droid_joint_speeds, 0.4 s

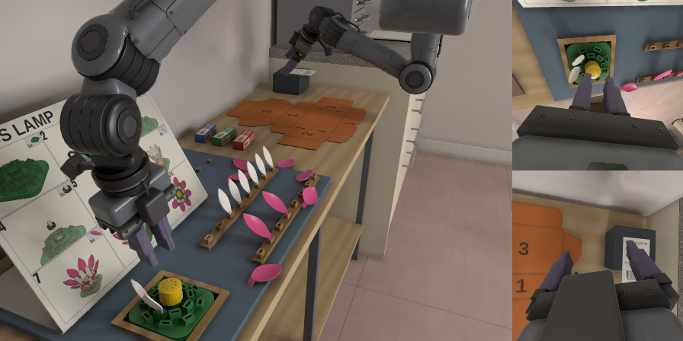R joints -5 3 -1 123 29 -80 -50, 494 -309 133, 60 -11 -79, 27 -90 33, 94. L joints -21 109 -43 69 -35 49 -105, 207 749 130, -4 -23 -97, -14 -96 23, 23. Torso joints 436. Base. Camera -158 1121 512, 43 -78 -46, -88 -48 0

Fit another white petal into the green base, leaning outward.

[0.00, 0.00, 0.00, 0.00, 0.00, 0.00, 0.00, 0.00, -0.25, 0.39, 0.26, 0.87, 0.08, -0.54, -0.42, 0.75, 0.000, 0.000, 0.000, 0.000]
